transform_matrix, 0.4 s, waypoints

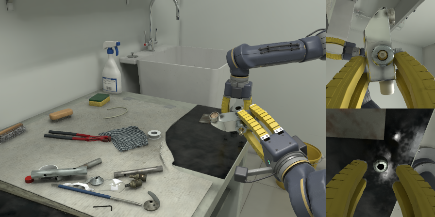R 492 -379 42, 0 0 -100, -100 -5 0, 42. L 394 -2 213, 64 -74 21, 20 42 89, 38. Camera 311 674 493, 39 -85 -36, -91 -42 1
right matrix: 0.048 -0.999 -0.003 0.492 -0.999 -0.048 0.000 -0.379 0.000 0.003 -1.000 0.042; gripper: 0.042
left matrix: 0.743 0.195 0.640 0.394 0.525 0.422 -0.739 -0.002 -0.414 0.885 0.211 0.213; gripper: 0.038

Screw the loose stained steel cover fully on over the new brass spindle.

right matrix: 0.047 -0.999 0.001 0.492 -0.999 -0.047 -0.001 -0.378 0.001 -0.001 -1.000 0.004; gripper: 0.041
left matrix: 0.745 0.191 0.639 0.395 0.525 0.422 -0.739 -0.002 -0.411 0.886 0.214 0.214; gripper: 0.028
